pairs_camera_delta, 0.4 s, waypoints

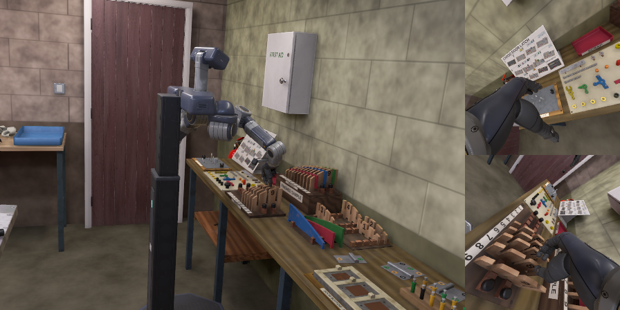R 179 138 2078, 15 92 36, -32 -30 90, 17, tips 15 31 124, 24 63 126, 6 62 125, -10 40 66, -22 39 60. L -182 -166 2643, -8 97 21, -83 5 -55, 96, tips 15 12 123, 21 -106 124, 4 -106 125, -13 -107 122, -28 -104 102. Base. Camera 710, 7 -97 -22

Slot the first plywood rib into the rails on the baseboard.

R: position x=+2 y=-26 z=-5 grip=+1 thumb thumb_x=+0 thumb_y=+0 thumb_z=+0 index index_x=+0 index_y=+1 index_z=+0 middle middle_x=+0 middle_y=+0 middle_z=+0 ring ring_x=+0 ring_y=+0 ring_z=+0 little little_x=+0 little_y=+0 little_z=+0 | L: position x=+0 y=+0 z=+0 | base forward=+0 left=+0 turn_left=+0.0
